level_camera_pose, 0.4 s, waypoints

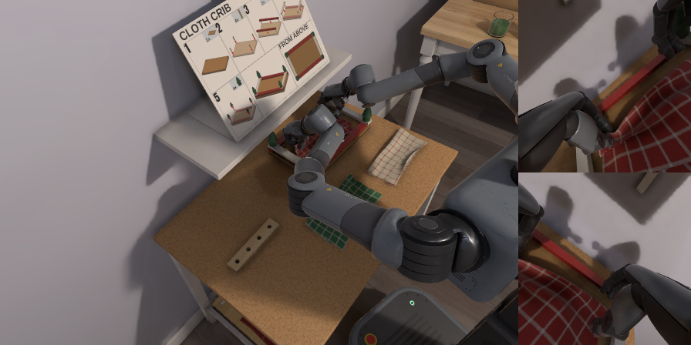R 180 997 1094, 0 100 0, -71 0 71, 46, tips 17 15 124, 26 78 124, 6 78 124, -13 40 67. L 47 1016 952, -1 100 -2, 71 -1 -70, 0, tips 16 -35 125, 24 -51 125, 6 -51 126, -14 -43 57. Base. Camera 1058, -7 77 63, 100 9 0
R545749524500600500429500571046t500500500i500500500m500500500r500500500 L512754488499600498571499430000t500500500i500500500m500500500r500500500 B500500500

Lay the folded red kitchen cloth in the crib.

R545748524500600500429500571047i500499501 L511755489499600498571499430000t502481494i499508497m500509495r500500499
